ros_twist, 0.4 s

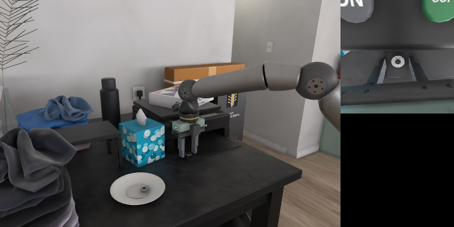R 416 -492 17, 0 0 -100, -100 -8 0, 47. Camera 877 173 414, -48 -82 -30, -86 50 0

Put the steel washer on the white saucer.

twist: {linear: {x: -0.001, y: 0.003, z: 0.015}, angular: {x: 0.00, y: 0.01, z: 0.00}}
gripper: {position: 0.000}
